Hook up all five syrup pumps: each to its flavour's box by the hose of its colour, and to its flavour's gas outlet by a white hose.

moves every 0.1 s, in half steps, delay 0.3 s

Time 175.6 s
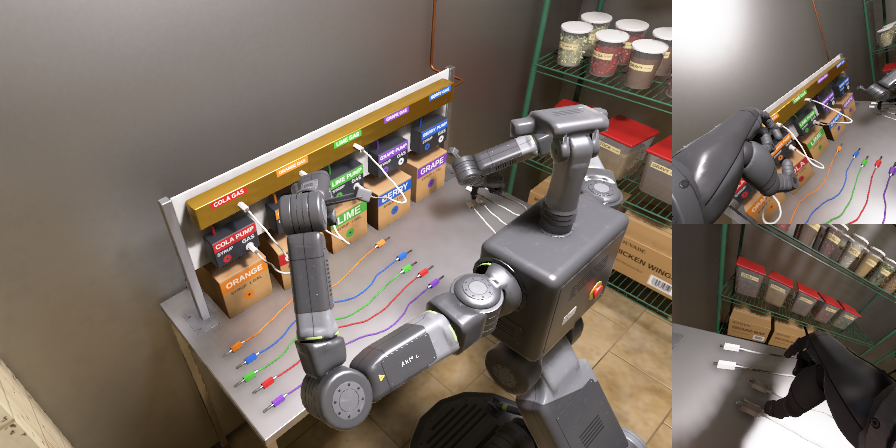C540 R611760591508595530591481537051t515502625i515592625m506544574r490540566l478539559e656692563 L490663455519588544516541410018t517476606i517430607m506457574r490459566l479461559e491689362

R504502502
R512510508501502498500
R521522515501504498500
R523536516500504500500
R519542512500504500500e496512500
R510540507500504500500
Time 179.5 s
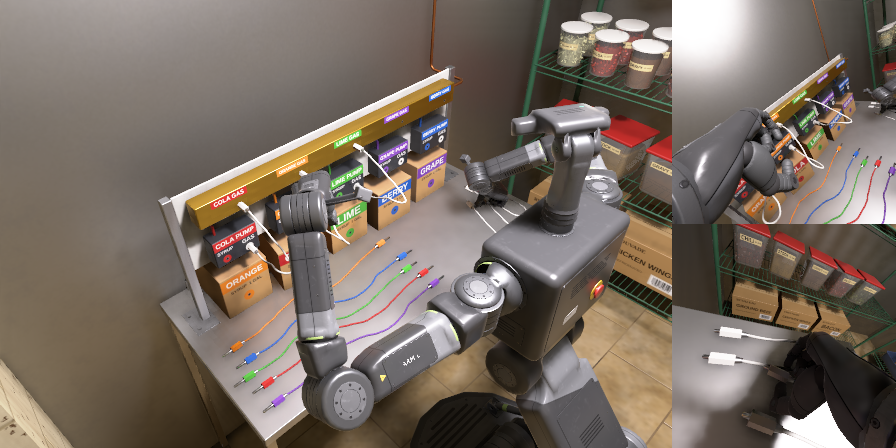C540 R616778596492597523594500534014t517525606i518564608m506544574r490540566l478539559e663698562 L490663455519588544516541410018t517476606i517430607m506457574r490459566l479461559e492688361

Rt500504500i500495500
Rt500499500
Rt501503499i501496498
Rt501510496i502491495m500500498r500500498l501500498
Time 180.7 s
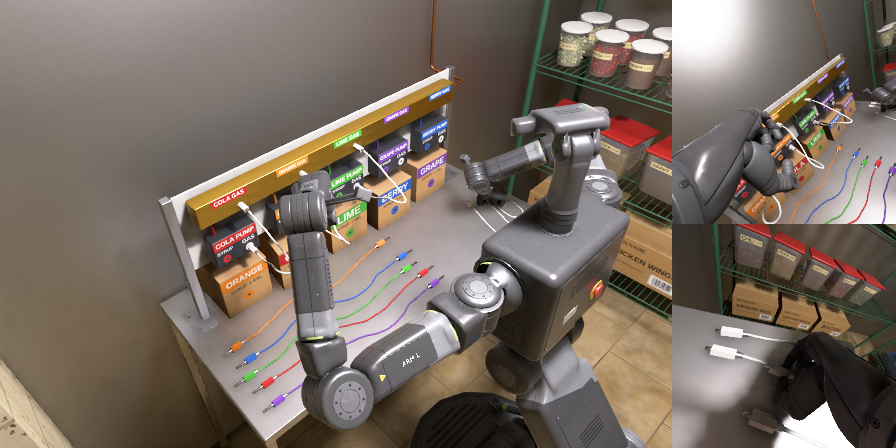C540 R616778596492597523594500534003t518534605i518558608m506544569r491540562l479539556e663698562 L490663455519588544516541410018t517476606i517430607m506457574r490459566l479461559e492688361

R498446499t501506498i502490495m500500497l500501498
R496440498t500506498m500501498r500501498l500501498
R496434498m500501498
R496432498r500501499l500501499e508472497
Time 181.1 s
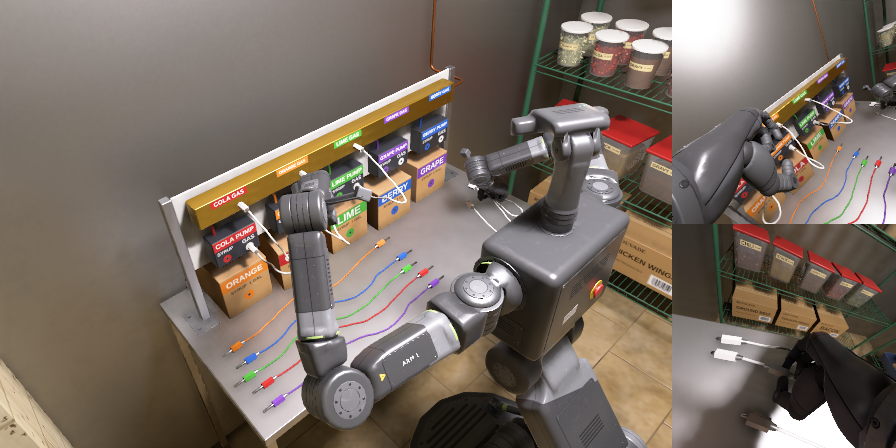C540 R616773596492597523594500534002t518534605i518559609m506544566r491540559l479540553e665695561 L490663455519588544516541410018t517476606i517430607m506457574r490459566l479461559e492688361

R495432497
R494430495t501509496i502488493r499502499
R492430494t501510495i502487492
R490426493498500504500t501512494i502485491
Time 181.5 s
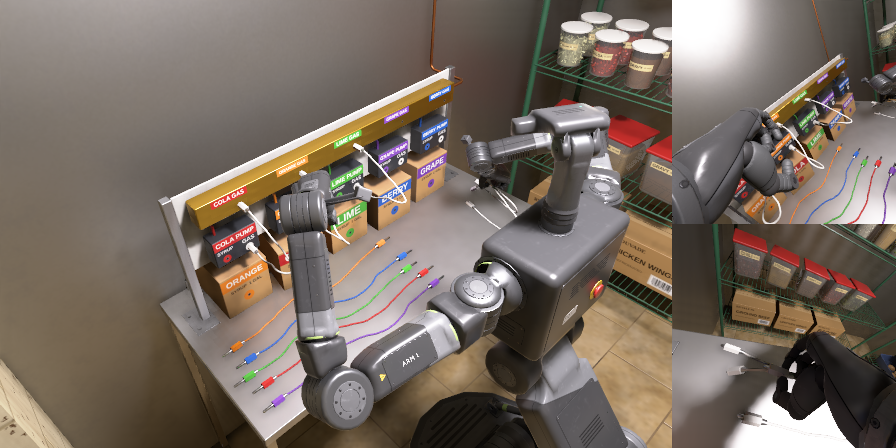C540 R615758595492597523594500534004t518533606i519559609m506545563r490541557l478541551e668691560 L490663455519588544516541410018t517476606i517430607m506457574r490459566l479461559e492688361

R488424492495498506500t501513493i502484490
R485418490491498509500t501515492i503483489e503468495
R479414485488496514500t502515492e504458493
R470412480483496520500e505446489
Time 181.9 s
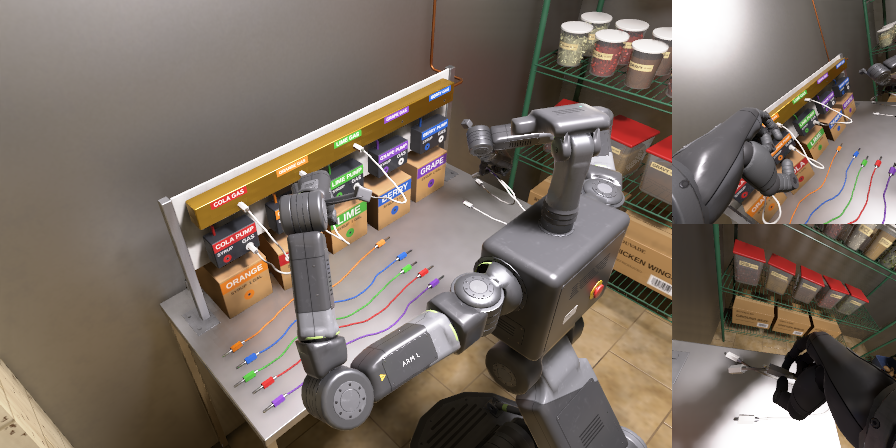C540 R613743594491597523594501534003t518533606i519558609m506545562r490543556l478542551e669686560 L490663455519588544516541410018t517476606i517430607m506457574r490459566l479461559e492688361

R465418475478494525500i503482489e502442487
R460432473476494528500e502450487
R459450470475494530500
R457462471475494530500
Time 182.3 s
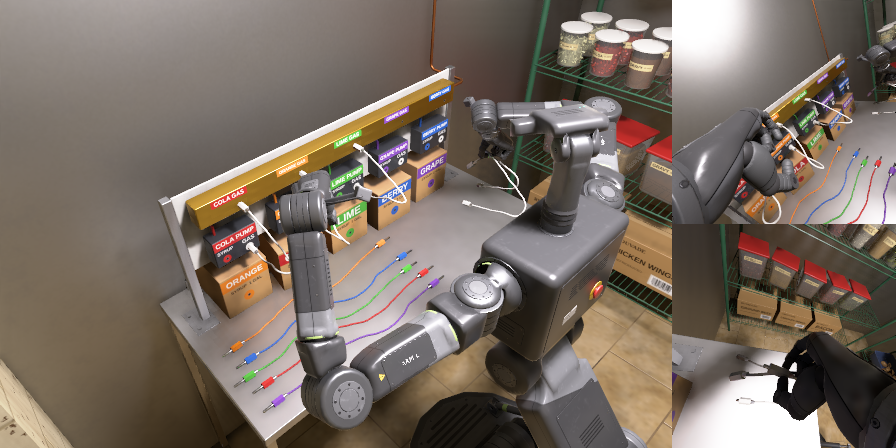C540 R608726590481597514592513536003t518534606i519558609m506545562r490543556l478542551e670678558 L490663455519588544516541410018t517476606i517430607m506457574r490459566l479461559e491688362

R457476474475492530500
R457486474475492530500
R457496474475494530500
R456500473475494532500
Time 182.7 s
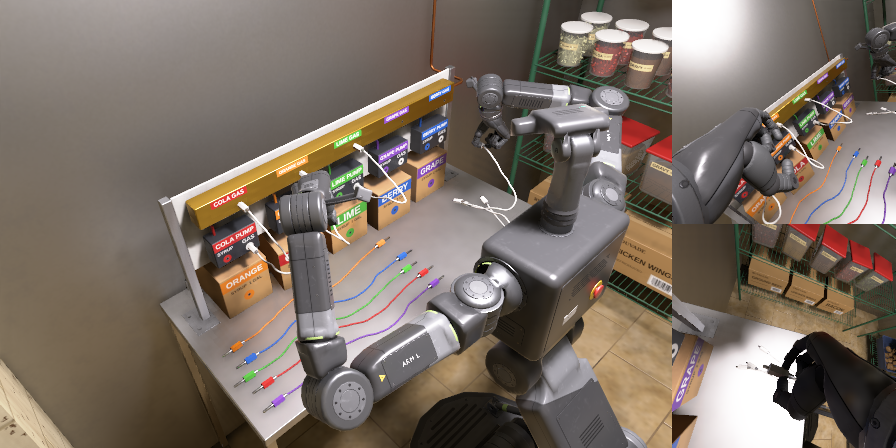C540 R599714583460592496585538535002t518534606i519557609m506545562r490543556l478542551e670671557 L490663455519588544516541410018t517476606i517430607m506457574r490459566l479461559e492688361

R456506473478494534500
R456510473482494536500
R456514475483494536500
R456518475483496536500
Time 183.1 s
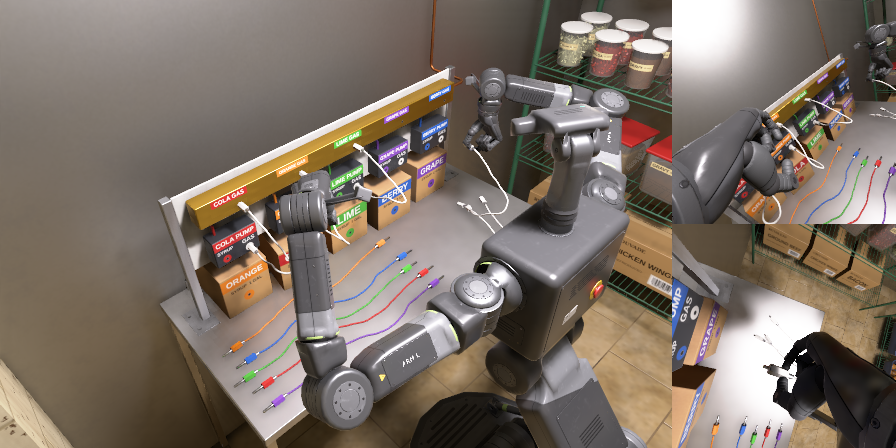C540 R589712577442579478573561530002t518534606i519557609m506545562r490543556l478542551e671673557 L490663455519588544516541410018t517476606i517430607m506457574r490459566l479461559e492688361

R456520477483496536500
R453524478485496537500
R452524480486496536500
R451526482485496537500
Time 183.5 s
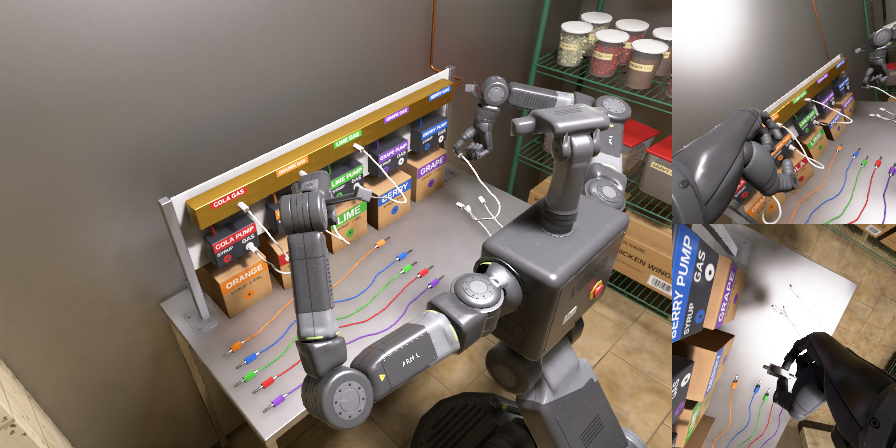C540 R579714571426558467553581524002t518534606i519557608m506545562r490543556l478542551e674679557 L490663455519588544516541410018t517476606i517430607m506457574r490459566l479461559e492688361

R451528486484496535500
R448528491484496535500
R446526499488496532500
R446524508490498529500
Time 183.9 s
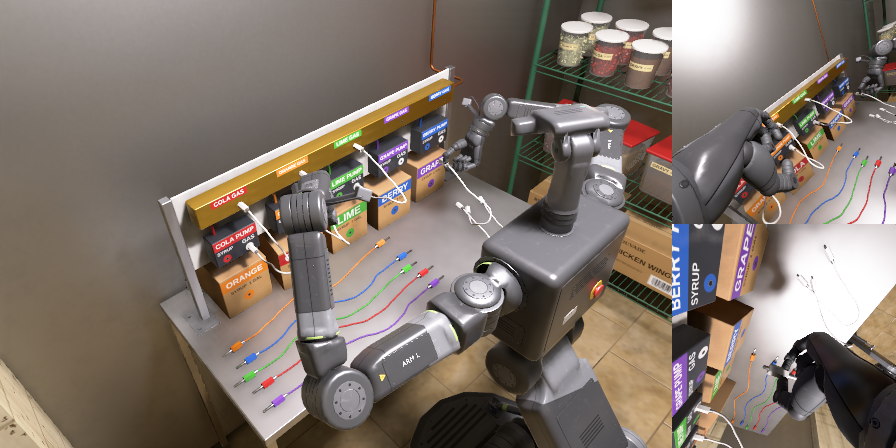C540 R568718566414533460529594515002t517534606i519557608m506545562r490543556l478542551e676685557 L490663455519588544516541410018t517476606i517430607m506457574r490459566l479461559e492688361

R452518514493498519500
R460510520495500509500
R475502518
R489500508
